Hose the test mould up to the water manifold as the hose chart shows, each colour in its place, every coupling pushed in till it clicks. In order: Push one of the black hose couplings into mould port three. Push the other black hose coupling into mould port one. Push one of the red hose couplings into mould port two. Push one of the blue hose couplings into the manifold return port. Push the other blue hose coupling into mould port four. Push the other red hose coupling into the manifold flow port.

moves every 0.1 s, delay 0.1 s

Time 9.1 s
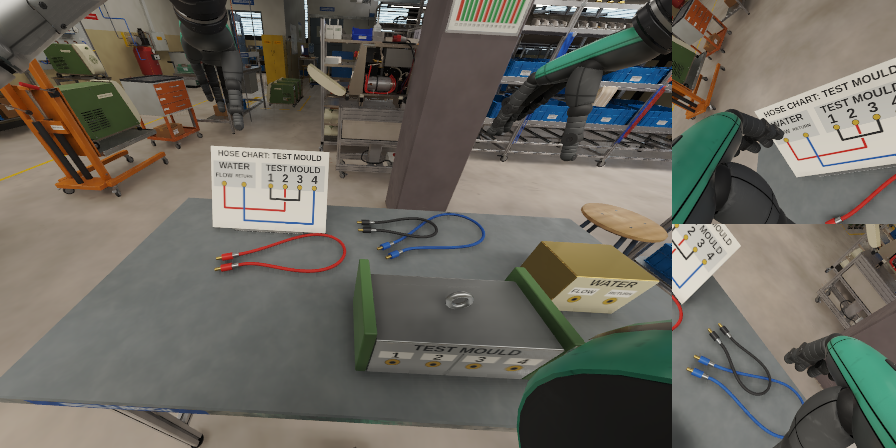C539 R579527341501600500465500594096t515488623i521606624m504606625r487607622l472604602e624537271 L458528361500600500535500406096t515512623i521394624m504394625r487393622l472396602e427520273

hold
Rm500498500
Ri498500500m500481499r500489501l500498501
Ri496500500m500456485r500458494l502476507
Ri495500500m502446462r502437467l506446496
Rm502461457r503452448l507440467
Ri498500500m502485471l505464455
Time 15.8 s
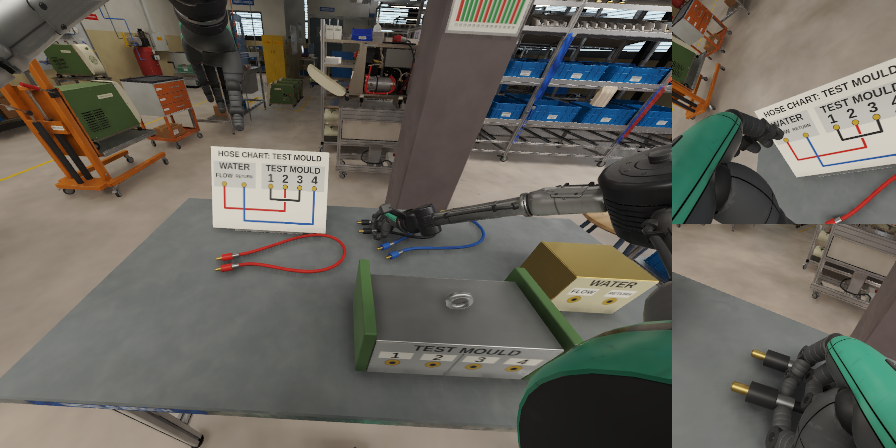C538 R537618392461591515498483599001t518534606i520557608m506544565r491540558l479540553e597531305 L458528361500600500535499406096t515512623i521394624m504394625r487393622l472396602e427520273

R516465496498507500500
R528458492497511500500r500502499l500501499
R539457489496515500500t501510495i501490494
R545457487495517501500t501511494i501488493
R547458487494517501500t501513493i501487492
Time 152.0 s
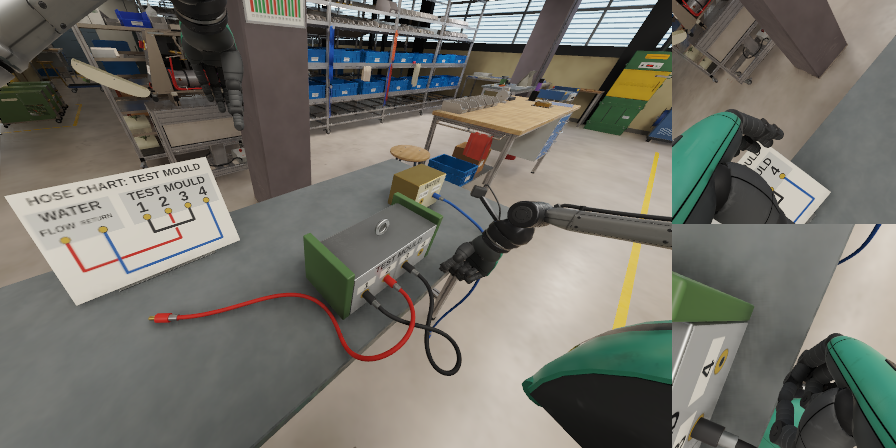C538 R571608342425564482552574542000t517540605i519551607m506544568r490542560l478540555e625528265 L458528361500600500535500406096t515512623i521394624m504394625r487393622l472396602e427520273

hold
hold
hold
hold
hold
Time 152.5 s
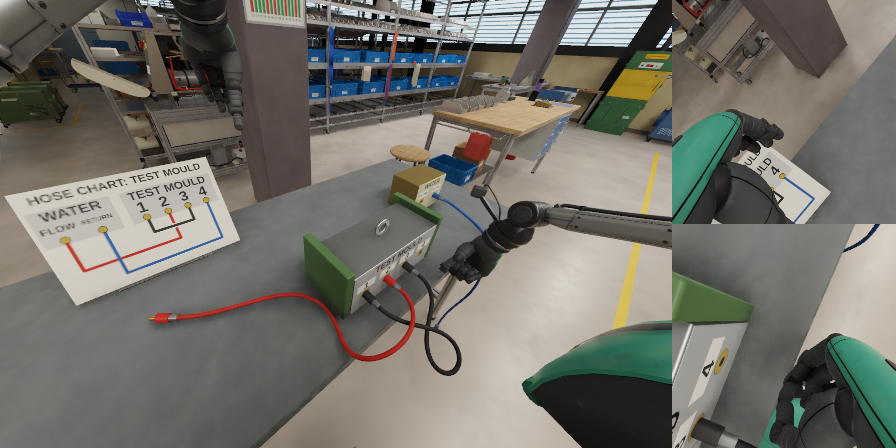C538 R571608342425564482552574542000t517540605i519551607m506544568r490542560l478540555e625528265 L458528361500600500535500406096t515512623i521394624m504394625r487393622l472396602e427520273

hold
hold
hold
hold
hold
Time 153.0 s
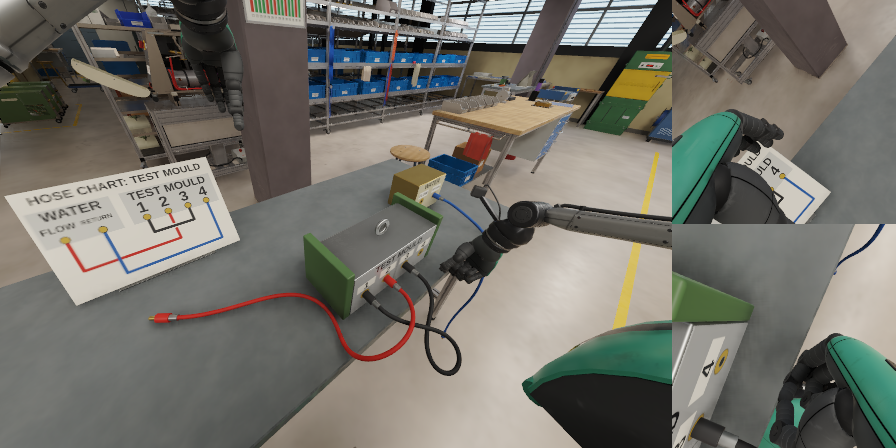C538 R571608342425564482552574542000t517540605i519551607m506544568r490542560l478540555e625528265 L458528361500600500535500406096t515512623i521394624m504394625r487393622l472396602e427520273

hold
hold
hold
hold
hold
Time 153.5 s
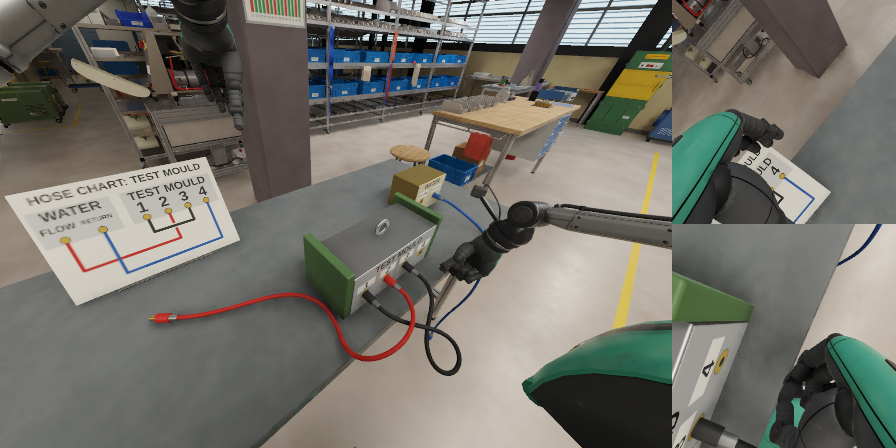C538 R571608342425564482552574542000t517540605i519551607m506544568r490542560l478540555e625528265 L458528361500600500535500406096t515512623i521394624m504394625r487393622l472396602e427520273

hold
hold
hold
hold
hold
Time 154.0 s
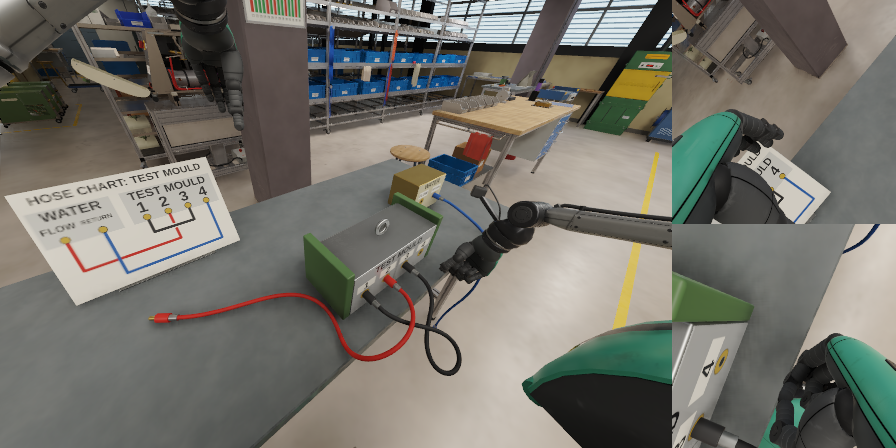C538 R571608342425564482552574542000t517540605i519551607m506544568r490542560l478540555e625528265 L458528361500600500535500406096t515512623i521394624m504394625r487393622l472396602e427520273

hold
hold
hold
hold
hold
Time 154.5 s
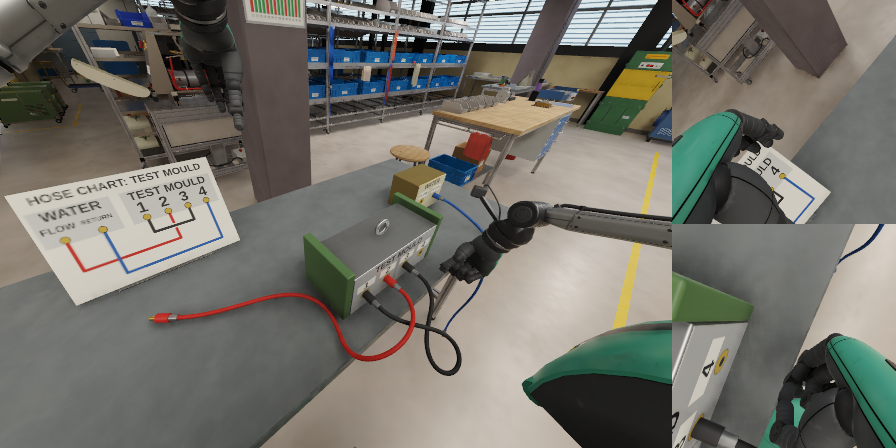C538 R571608342425564482552574542000t517540605i519551607m506544568r490542560l478540555e625528265 L458528361500600500535500406096t515512623i521394624m504394625r487393622l472396602e427520273

hold
hold
hold
hold
hold
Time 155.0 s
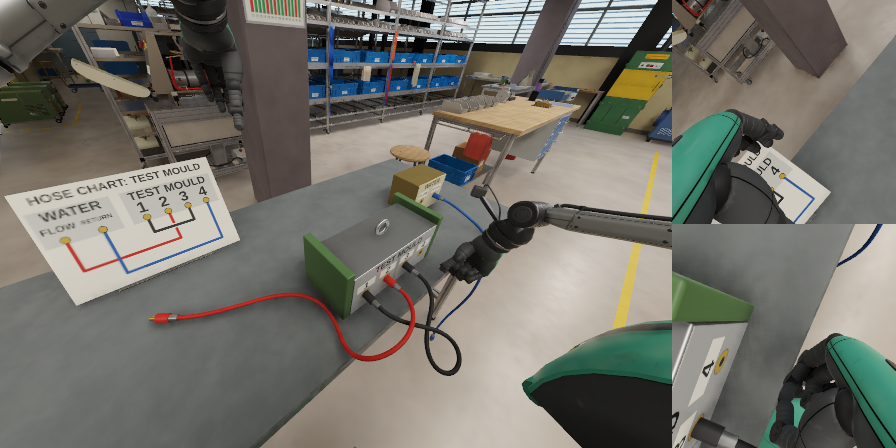C538 R571608342425564482552574542000t517540605i519551607m506544568r490542560l478540555e625528265 L458528361500600500535500406096t515512623i521394624m504394625r487393622l472396602e427520273

hold
hold
hold
hold
hold
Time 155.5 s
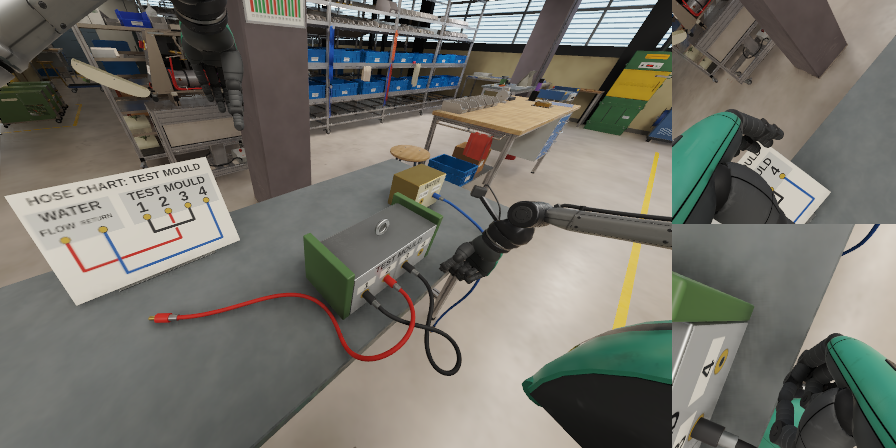C538 R571608342425564482552574542000t517540605i519551607m506544568r490542560l478540555e625528265 L458528361500600500535500406096t515512623i521394624m504394625r487393622l472396602e427520273

hold
hold
hold
hold
hold
